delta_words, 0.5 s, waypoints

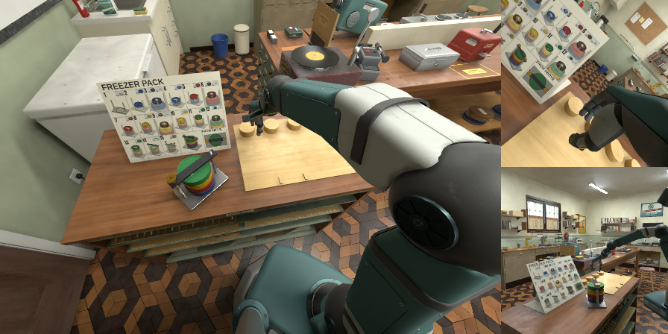R 21 453 481, -1 100 0, -30 0 95, 38, tips 15 20 125, 21 73 126, 4 73 126. Base. Head 30 56. Camera 1421, 0 83 56, 100 0 0

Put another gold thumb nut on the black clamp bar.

R right 196 down 22 away 42 cw 20 close 1t500500500i500500500m500500500 B500500500
